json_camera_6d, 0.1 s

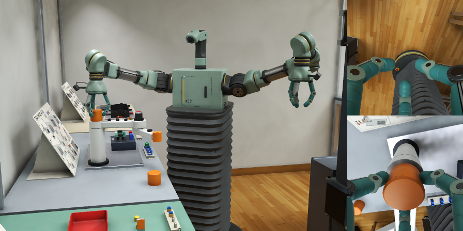R -346 -10 1661, -2 99 16, 50 -13 86, 47, tips 0 -33 146, 27 14 146, -26 14 145. L 505 -49 1488, 0 98 18, -60 15 -78, 34, tips 0 25 147, 22 -13 147, -21 -12 147. Base. Camera 522, -1 -98 -18
{"right": {"position": [-0.346, -0.010, 1.661], "rotation": [-0.867, -0.093, 0.489, 0.498, -0.131, 0.857], "gripper": 0.047, "thumb": [0.000, -0.033, 0.146], "index": [0.027, 0.014, 0.146], "middle": [-0.026, 0.014, 0.145]}, "left": {"position": [0.505, -0.049, 1.488], "rotation": [0.798, 0.110, -0.593, -0.603, 0.148, -0.784], "gripper": 0.034, "thumb": [0.000, 0.025, 0.147], "index": [0.022, -0.013, 0.147], "middle": [-0.021, -0.012, 0.147]}, "base": [0.000, 0.000, 0.000]}

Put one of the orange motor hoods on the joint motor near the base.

{"right": {"position": [-0.346, -0.008, 1.661], "rotation": [-0.868, -0.095, 0.488, 0.497, -0.142, 0.856], "gripper": 0.032, "thumb": [0.000, -0.011, 0.138], "index": [0.000, 0.000, 0.133], "middle": [-0.001, 0.000, 0.133]}, "left": {"position": [0.504, -0.049, 1.487], "rotation": [0.798, 0.108, -0.593, -0.603, 0.149, -0.784], "gripper": 0.034, "thumb": [0.000, 0.026, 0.147], "index": [0.022, -0.013, 0.147], "middle": [-0.022, -0.012, 0.147]}, "base": [0.000, 0.000, 0.000]}
